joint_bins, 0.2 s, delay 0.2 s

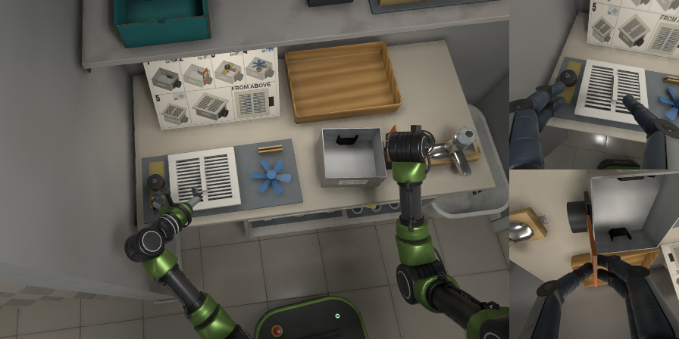R joints 2 16 111 -41 -101 -88, 612 -311 1019, 48 -2 -88, 17 98 7, 0, tips 0 -8 144, 12 9 146, -12 8 146. L joints 28 8 108 56 -95 60, 604 346 992, 71 -1 -71, -1 -100 0, 83, tips 0 51 146, 12 -49 147, -12 -49 147. Torso joints 660. Base. Camera 235 188 2099, 33 -6 -94, -23 -97 -1

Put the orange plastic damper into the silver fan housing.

129 125 126 132 133 132 0 128 128 128 128 128 128 128 128 128 128 128 128 128 128 128 169 128 128 128 128 128 128 128 128 128 128 128 128 128
